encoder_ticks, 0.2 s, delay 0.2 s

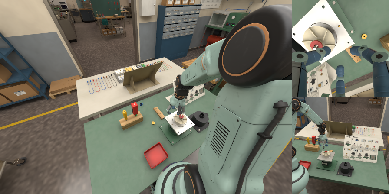R joints 19 12 125 3 39 -56, 360 -121 239, 1 0 -100, 81 58 1, 47, tips 0 -31 146, 27 16 146, -27 16 146. Torso joints 316. Base. Camera 45 185 790, 66 -22 -72, -31 -95 0
2262,2179,3471,2079,2489,1408,47,0,-31,146,27,16,146,-27,16,146,316,0,0,2048

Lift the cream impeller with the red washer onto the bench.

2361,2194,3502,2083,2452,1529,46,0,-32,146,27,16,146,-27,16,146,316,0,0,2048
